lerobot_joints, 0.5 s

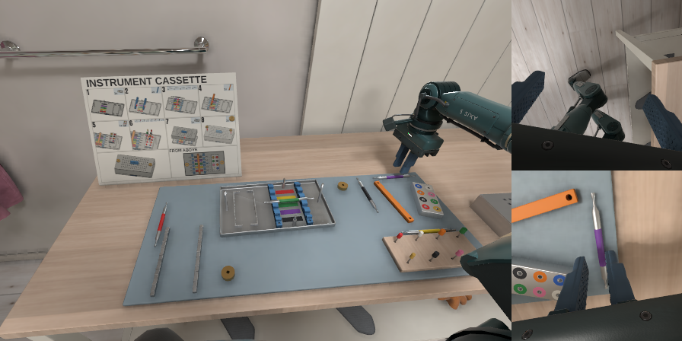R joints 71 70 -74 56 -94 85 -94, 454 -606 879, 0 1 -100, 98 -19 0, 21. L joints 114 101 -102 127 -87 102 -101, 287 423 982, 1 1 -100, 79 -62 0, 110. Torso joints 373. Base. Camera 109 -30 1310, 71 -27 -65, -35 -94 0
{"right_j1.pos": 71.4, "right_j2.pos": 70.0, "right_j3.pos": -73.9, "right_j4.pos": 56.3, "right_j5.pos": -93.8, "right_j6.pos": 85.4, "right_j7.pos": -93.8, "right_grip.pos": 19, "left_j1.pos": 114.2, "left_j2.pos": 100.9, "left_j3.pos": -102.3, "left_j4.pos": 127.2, "left_j5.pos": -87.2, "left_j6.pos": 101.8, "left_j7.pos": -101.2, "left_grip.pos": 100, "t1.pos": 372.6, "forward.pos": 0.0, "left.pos": 0.0, "turn_left.pos": 0.0}

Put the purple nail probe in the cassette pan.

{"right_j1.pos": 69.7, "right_j2.pos": 68.9, "right_j3.pos": -74.1, "right_j4.pos": 54.6, "right_j5.pos": -93.6, "right_j6.pos": 83.2, "right_j7.pos": -91.9, "right_grip.pos": 19, "left_j1.pos": 114.1, "left_j2.pos": 100.8, "left_j3.pos": -102.3, "left_j4.pos": 127.1, "left_j5.pos": -87.2, "left_j6.pos": 101.8, "left_j7.pos": -101.1, "left_grip.pos": 100, "t1.pos": 372.6, "forward.pos": -0.1, "left.pos": -0.1, "turn_left.pos": 0.0}
